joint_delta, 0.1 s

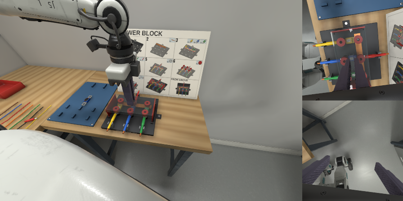R joints 143 68 -106 113 -59 112 -110, 331 -328 186, 0 0 -100, -36 -93 0, 128. L joints -37 131 51 121 -59 80 -16, 362 226 79, 0 0 -100, 96 28 0, 11. Torso joints 273. Base. Camera 143 35 364, 63 30 -71, 43 -90 0

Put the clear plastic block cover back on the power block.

R500499500500500500500500 L497500496504494494503489 B500500500
